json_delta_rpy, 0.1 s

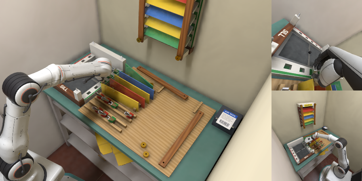R 716 -22 76, 27 -2 -96, 58 80 15, 25, tips 21 44 176, 34 90 178, 9 90 177, -14 58 90, -31 56 81. Base. Camera -129 -638 1034, 64 28 -72, 42 -91 2

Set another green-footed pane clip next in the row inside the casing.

{"arm": {"grip": 0.19}}
